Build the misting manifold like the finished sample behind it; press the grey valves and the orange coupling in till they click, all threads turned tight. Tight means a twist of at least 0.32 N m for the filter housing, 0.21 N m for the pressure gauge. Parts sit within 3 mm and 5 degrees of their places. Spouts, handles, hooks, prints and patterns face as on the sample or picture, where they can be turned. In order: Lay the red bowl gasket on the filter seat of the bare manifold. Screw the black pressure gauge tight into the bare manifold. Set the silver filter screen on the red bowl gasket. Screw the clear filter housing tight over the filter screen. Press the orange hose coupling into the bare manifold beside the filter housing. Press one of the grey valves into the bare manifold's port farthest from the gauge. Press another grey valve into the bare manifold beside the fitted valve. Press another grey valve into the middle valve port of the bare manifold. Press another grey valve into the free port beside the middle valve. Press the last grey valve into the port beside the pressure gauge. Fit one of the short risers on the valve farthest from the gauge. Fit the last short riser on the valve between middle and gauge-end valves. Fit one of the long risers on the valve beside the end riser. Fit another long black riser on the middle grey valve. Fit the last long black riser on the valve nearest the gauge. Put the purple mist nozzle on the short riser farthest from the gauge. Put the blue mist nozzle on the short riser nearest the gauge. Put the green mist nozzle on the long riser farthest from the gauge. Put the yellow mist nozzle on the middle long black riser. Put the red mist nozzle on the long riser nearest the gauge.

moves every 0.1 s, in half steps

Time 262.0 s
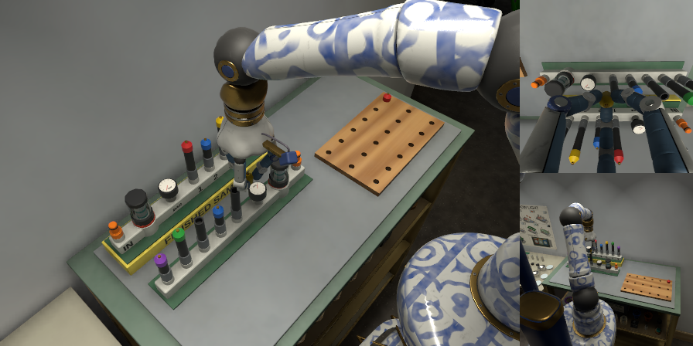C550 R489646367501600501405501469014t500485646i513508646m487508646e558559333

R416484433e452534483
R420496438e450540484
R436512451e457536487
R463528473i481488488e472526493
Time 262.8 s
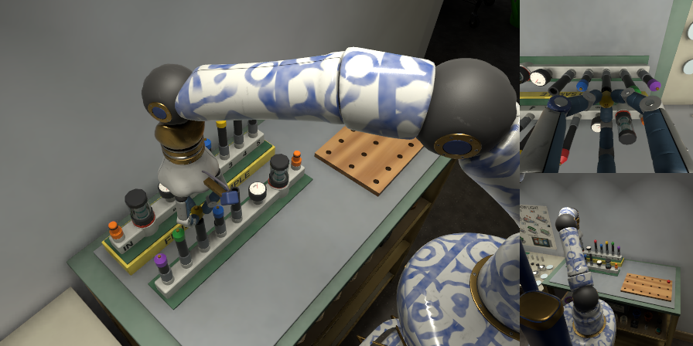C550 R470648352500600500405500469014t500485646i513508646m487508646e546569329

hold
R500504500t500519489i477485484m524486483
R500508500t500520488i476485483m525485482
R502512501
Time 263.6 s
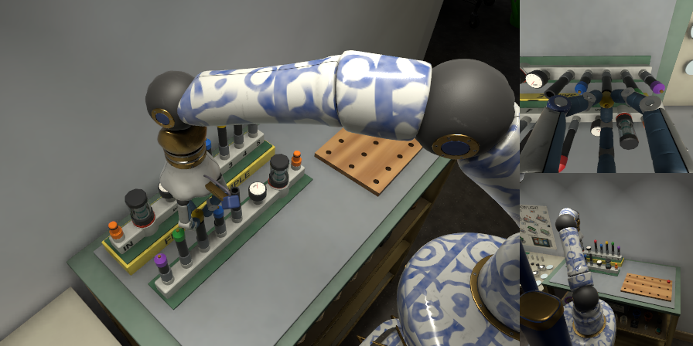C550 R470651352500600500405500469014t500485645i513508646m488508646e545570329

R500532500
R499536502
R499536502i475486483
R499534502
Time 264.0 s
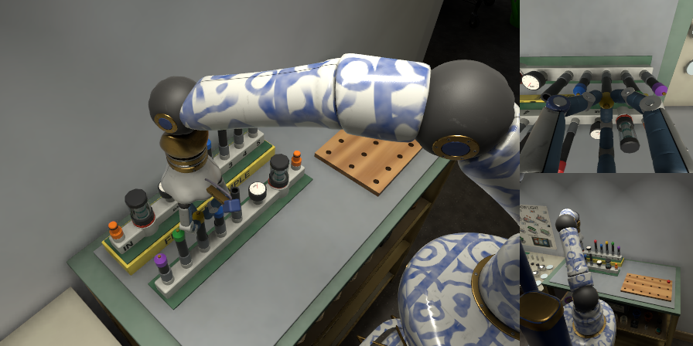C550 R470654352499600500405499469014t500485645i513507645m488507645e545570329

R500530500
hold
hold
R499514502t500515493i481489488m519489488
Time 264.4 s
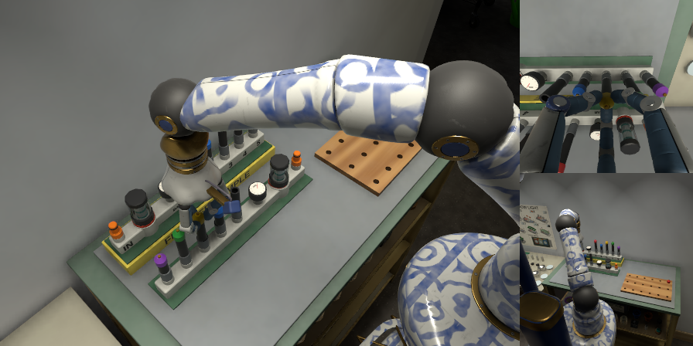C550 R470654352499600500405499469014t500485645i513508645m488507645e545570329

R500504500t500505498i493496497m507496497
R500502500t500499500i500500501m500500501
R500500500i501500500m499500500
Rt500499499i501501499m499501499
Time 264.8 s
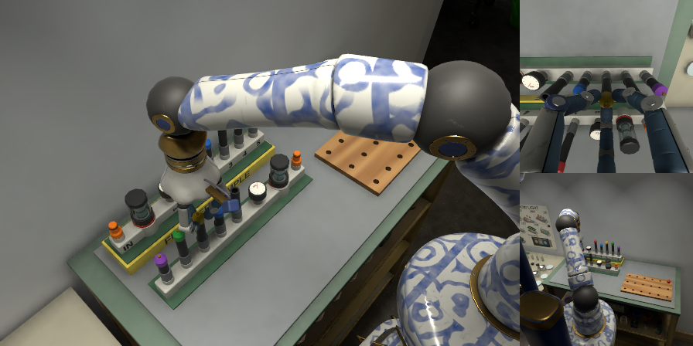C550 R470653352500600500405500469018t500483646i515509646m486508646e545570329

Rt500498499i501501499m499501499
Rt500495500i504503500m495503500
Rt500493501i505503501m493504501
R502496501t500495501m494503501
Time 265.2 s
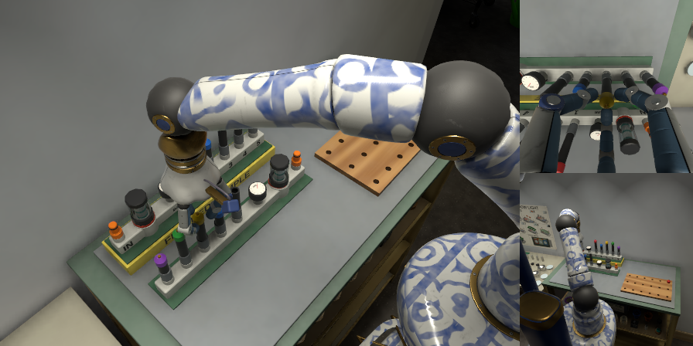C550 R470654352500600500405500469029t500477646i519511646m481511646e545570329

R502476501t500498501
R504458505
R525452525
R548458549
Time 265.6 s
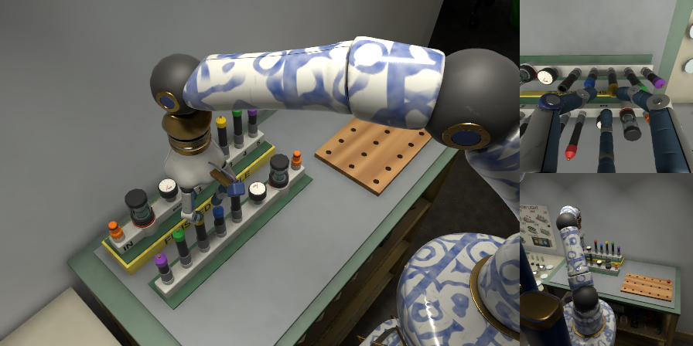C550 R473645356500600500405500470032t500476646i520512646m479512646e548567330

R565478568t500499500
R574502577
R575516580
R576520578e531482519
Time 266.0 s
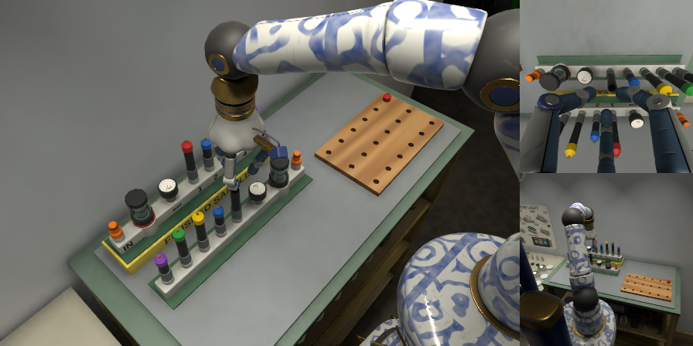C550 R489646373499600500405499469032t500476646i520512646m479512646e557561335

R577520579e526486519
R577518579
R578518582
R576518581
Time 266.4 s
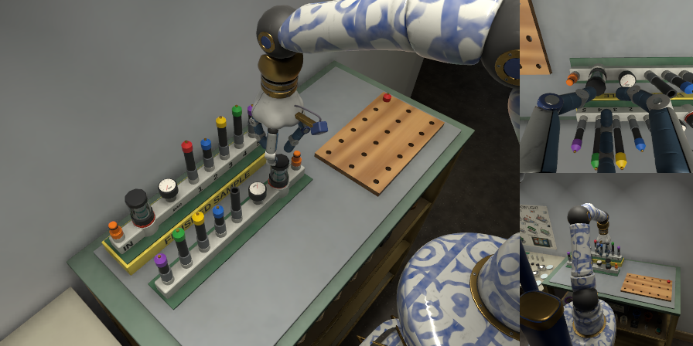C550 R504650388499600500405499469032t500476646i520512646m479512646e563558340

R577520579
R576520578
R577520579
R577520579
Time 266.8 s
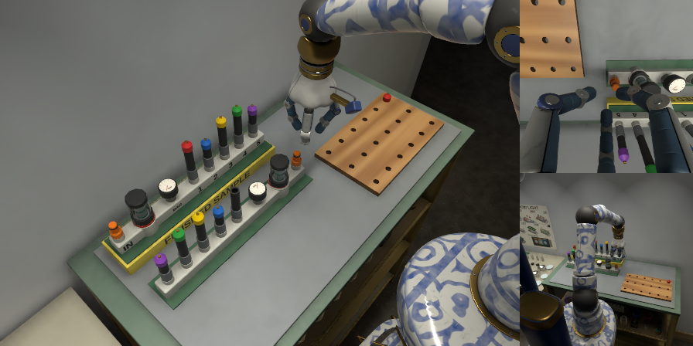C550 R520654405500600499405499469032t500476646i520512646m479512646e567557348

R577518579
R577518579e505512537
R576520581
R575520580
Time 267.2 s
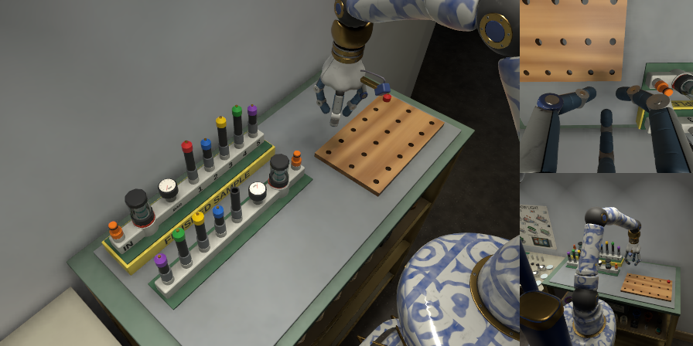C550 R539659425500600499405499469032t500476646i520512646m479512646e569560357

R577518579503500499500
R577518579
R577520579
R577520579
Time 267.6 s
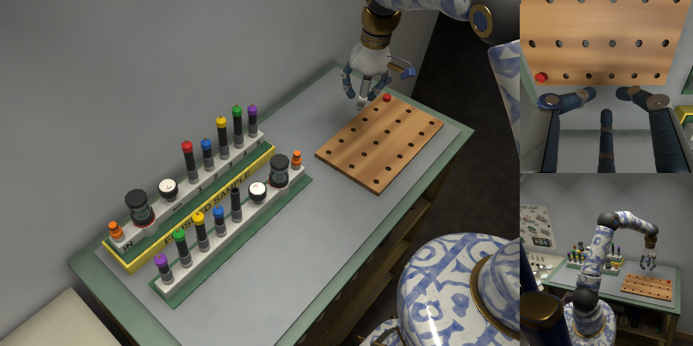C550 R556663442500600500405499469032t500476646i520512646m479512646e572565369

R576518578
R577520579
R576528578e519548561
R571538571
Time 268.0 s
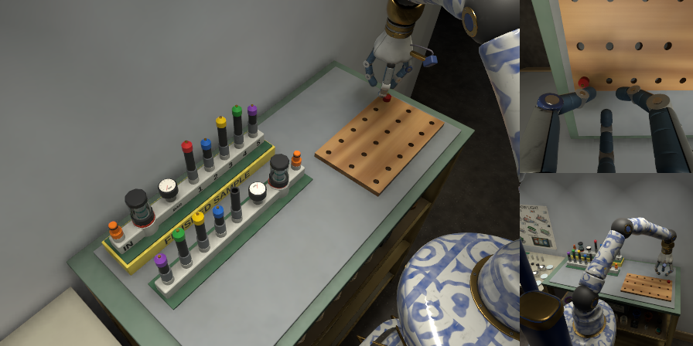C550 R572669460500600499405499469032t500475646i520512646m479512646e577574383

R552552551
R529560530
R511552513
R503538504
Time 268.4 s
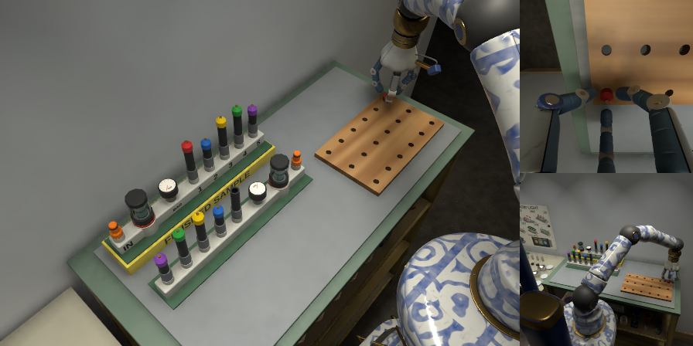C550 R578680466500600500405499469032t500475646i520512646m479512646e580583391

R498520499
R498506499
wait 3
Rt500502500i498499500m502499500
Rt500504500i496498500m504498500
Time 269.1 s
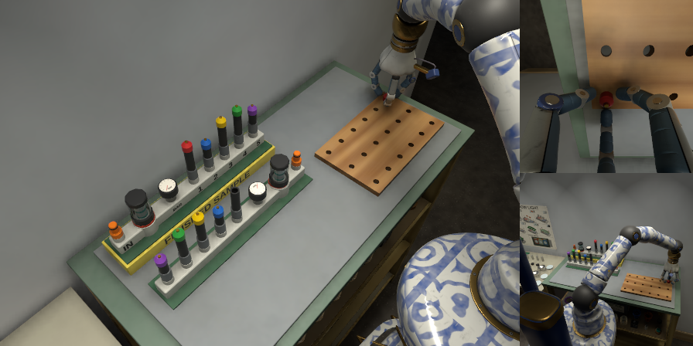C550 R578682466500600500405500469032t500476646i520512646m479512646e580584392

hold
Rt500504500i496498500m504498500
Rt500504500i496497500m504497500
Rt500504500m504497500
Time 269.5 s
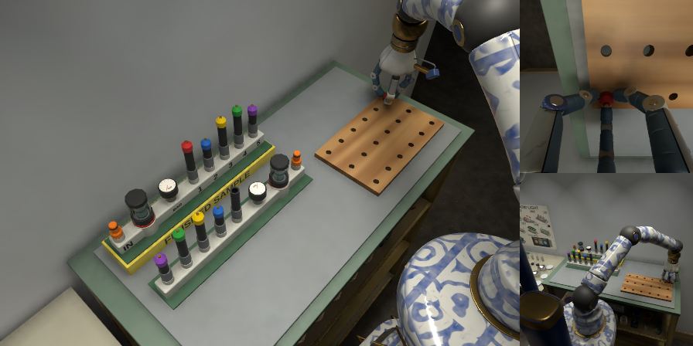C550 R578682466500600500405500469022t500481646i516509646m484510647e580584392

Rt500504500i496497500m504497500
Rt500502500i496498500m502499500
Rt500505497i493496496m507496496
Rt500511494i486492491m515492491
